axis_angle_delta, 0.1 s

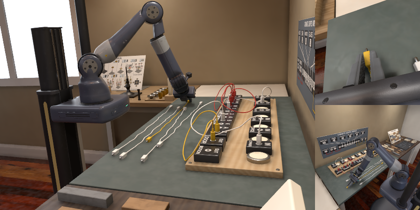R 423 350 839, 0 81 -59, 100 -1 0, 12. Base. Camera 815 -1194 1187, -34 91 -22, 94 33 -7

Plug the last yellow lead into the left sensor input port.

position: 0.0 0.0 0.1; rotation: 0.56 -0.67 -0.48 0.1; gripper: 0.0
base: 0.0 0.0 0.0
